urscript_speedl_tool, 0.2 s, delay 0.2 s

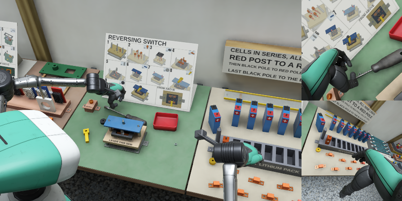R 218 857 585, 0 100 0, 68 0 73, 96, tips 15 -12 123, 21 106 124, 4 106 125, -13 107 122, -28 104 102. L -196 1019 1050, 1 100 -1, -52 0 -86, 7, tips 18 -31 107, 18 -63 108, 6 -43 74, -10 -40 66, -22 -39 59. Base. Camera 1926, -4 69 72, 100 5 0

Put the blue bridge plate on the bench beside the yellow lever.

speedl(in_tool([0.000, 0.000, 0.000, 0.00, 0.00, 0.00]), a=5) # right
rq_move(0) # right
set_thumb([0.000, 0.000, 0.000]) # right
set_index([0.000, 0.000, 0.000]) # right
set_middle([0.000, 0.000, 0.000]) # right
set_ring([0.000, 0.000, 0.000]) # right
set_little([0.000, 0.000, 0.000]) # right
speedl(in_tool([0.000, 0.000, 0.000, 0.00, 0.00, 0.00]), a=5) # left
rq_move(63) # left
set_thumb([-0.005, 0.140, 0.036]) # left
set_index([0.023, -0.135, 0.027]) # left
set_middle([-0.006, -0.217, 0.180]) # left
set_ring([0.000, 0.000, 0.000]) # left
set_little([0.000, 0.000, 0.000]) # left
set_base([0.000, 0.000, 0.00])
